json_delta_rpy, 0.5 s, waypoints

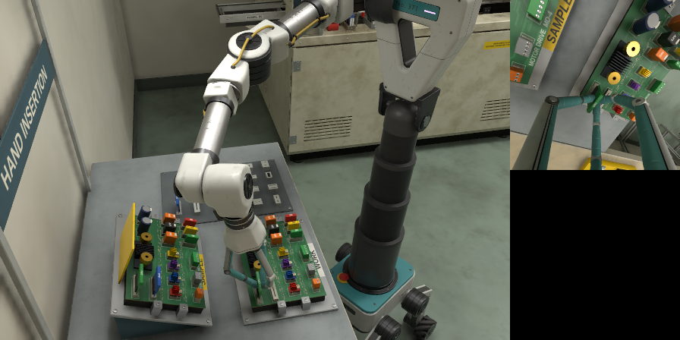R 612 63 63, -15 10 -98, -83 52 18, 2, tips 0 -6 197, 3 7 193, -5 6 195. Base. Camera 1062 547 892, -53 -58 -61, -74 68 -1

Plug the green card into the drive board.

{"arm": {"position": {"x": -0.8, "y": -2.6, "z": -21.2}, "rotation": {"roll": -0.3, "pitch": 0.2, "yaw": 0.0}, "grip": 0.11, "thumb": {"thumb_x": 0.0, "thumb_y": 18.7, "thumb_z": -7.0}, "index": {"index_x": -16.0, "index_y": -19.5, "index_z": -9.0}, "middle": {"middle_x": 17.2, "middle_y": -17.0, "middle_z": -10.4}}, "base": {"forward": -0.1, "left": 0.1, "turn_left": 0.0}}
